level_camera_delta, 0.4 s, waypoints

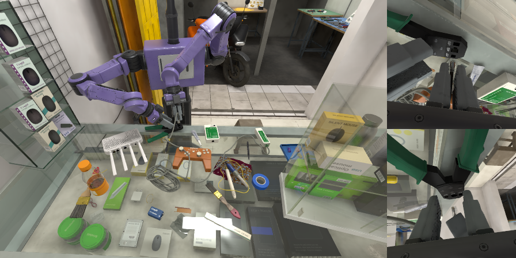R -123 561 669, 63 74 21, -31 0 95, 34. L -79 542 685, 13 91 -40, 95 1 31, 10. Base. Camera 1608, 0 67 74, 100 1 0

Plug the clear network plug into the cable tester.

R501499500500501500500 L514447480500500500490 B500500500
